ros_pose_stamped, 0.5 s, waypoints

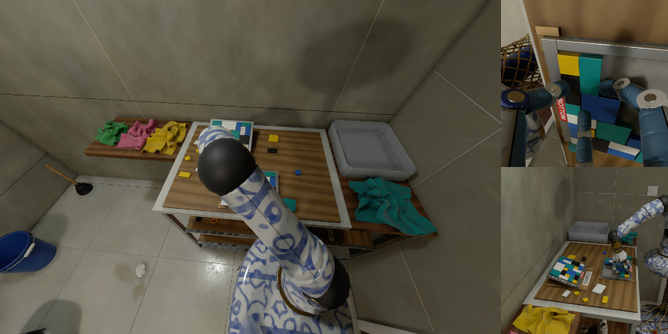R 368 264 61, -26 -18 -95, 86 -48 -15, 39, tips 0 -28 147, 24 14 146, -24 14 147. Base. Head 6 53. Camera 14 159 703, 60 6 -80, 11 -99 0
pose: {position: {x: 0.3678, y: 0.2644, z: 0.0611}, orientation: {x: 0.846, y: 0.509, z: -0.161, w: 0.007}}
gripper: {position: 0.0394}
thumb: {thumb_x: 0.0000, thumb_y: -0.0276, thumb_z: 0.1466}
index: {index_x: 0.0240, index_y: 0.0141, index_z: 0.1465}
middle: {middle_x: -0.0240, middle_y: 0.0137, middle_z: 0.1467}
base: {forward: 0.0000, left: 0.0000, turn_left: 0.000}
head: {pan: 0.105, tilt: 0.922}

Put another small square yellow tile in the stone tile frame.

pose: {position: {x: 0.4644, y: 0.4142, z: 0.0829}, orientation: {x: 0.856, y: 0.514, z: 0.056, w: 0.003}}
thumb: {thumb_x: 0.0000, thumb_y: -0.0280, thumb_z: 0.1468}
index: {index_x: 0.0239, index_y: 0.0139, index_z: 0.1464}
middle: {middle_x: -0.0246, middle_y: 0.0139, middle_z: 0.1467}
base: {forward: 0.0002, left: 0.0001, turn_left: 0.000}
